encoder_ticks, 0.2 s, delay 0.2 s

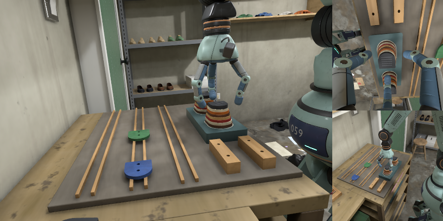R joints -6 8 128 0 36 42, 343 41 102, 0 1 -100, 82 -58 -1, 80, tips 0 -48 147, 42 24 147, -41 24 147. Torso joints 274. Base. Camera 525 537 229, -10 -96 -28, -99 12 -7
1978,2134,3507,2046,2460,2522,80,0,-48,147,42,24,147,-41,24,147,274,0,0,2048

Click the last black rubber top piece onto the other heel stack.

1975,2057,3484,2045,2560,2525,81,0,-48,147,42,25,147,-42,24,147,274,0,0,2048
